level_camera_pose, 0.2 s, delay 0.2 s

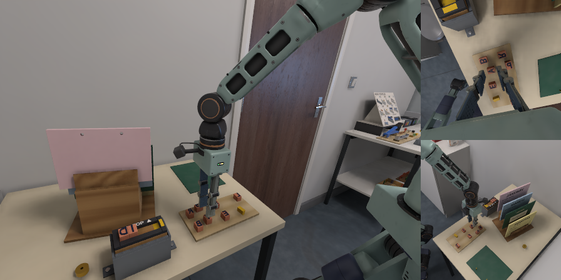R 16 362 449, 0 100 -1, -48 1 88, 34. Base. Camera 433, 2 35 94, 100 -7 0
R504590362500600499452501588034 B500500500

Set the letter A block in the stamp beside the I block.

R504592362500600500452500588034
